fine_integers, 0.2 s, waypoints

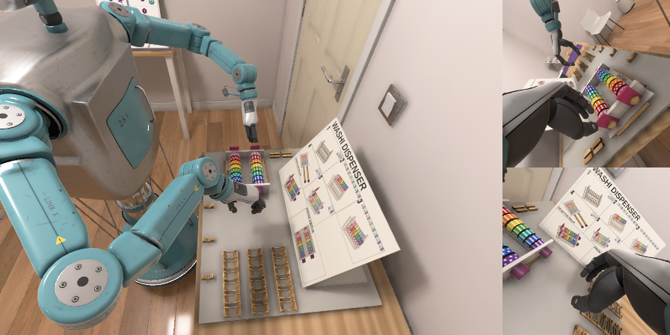R 463 -187 129, 0 0 -100, 99 12 0, 40, tips 15 19 124, 23 75 126, 7 74 125. L 485 127 120, 24 -6 -97, -9 99 -9, 16, tips 15 -31 124, 24 -63 125, 7 -63 126. Base. Camera 470 -543 760, 1 63 -78, 100 2 4
46271,-18660,12924,20854,23484,-26,4049,1513,1901,12390,2341,7467,12578,656,7433,12531,48460,12742,11966,-1489,28983,-1107,1650,1511,-3122,12446,2371,-6264,12530,675,-6281,12567,0,0,0

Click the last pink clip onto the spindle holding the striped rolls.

46311,-18632,12861,20923,23439,64,4023,1531,1868,12389,2338,7478,12580,654,7439,12527,45234,19099,16464,-4821,28888,-401,1735,1509,-3133,12445,2369,-6270,12529,678,-6277,12568,41,21,-5
